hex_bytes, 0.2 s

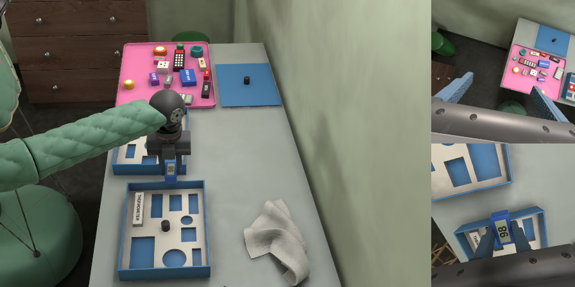R -106 875 921, 0 100 1, 100 0 3, 31. L -330 488 1803, 43 90 6, 14 0 -99, 110. Base. Camera 966, 1 65 76, 100 -2 0

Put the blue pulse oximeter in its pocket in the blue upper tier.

64F85C82380B7F47B7CDF8008087FD806801803000800800800
